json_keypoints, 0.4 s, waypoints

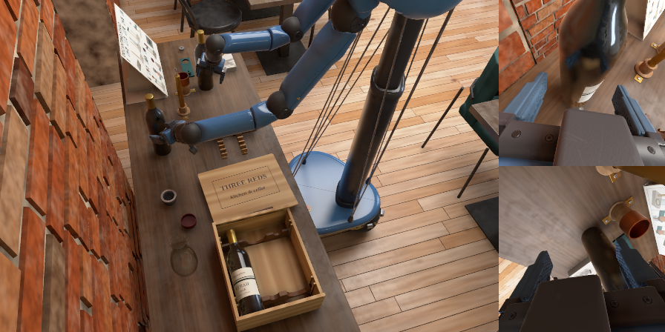R 595 57 173, 25 -27 -93, 97 7 24, 91. L 677 383 148, 71 -41 -57, -50 -87 0, 94. Base. Camera 102 1297 1264, 15 -59 -79, -97 -25 0
{"right": {"points": [565.1, 88.6, 284.9, 541.8, 52.9, 159.7, 649.2, 60.5, 186.8]}, "left": {"points": [591.4, 431.8, 216.9, 648.2, 333.3, 148.1, 705.1, 432.1, 148.3]}, "base": [0.0, 0.0, 0.000]}

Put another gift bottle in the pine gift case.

{"right": {"points": [565.3, 88.6, 284.7, 541.9, 52.9, 159.6, 649.3, 60.5, 186.6]}, "left": {"points": [621.8, 412.6, 191.0, 679.4, 314.6, 122.3, 735.5, 413.9, 122.3]}, "base": [0.0, 0.1, 0.000]}
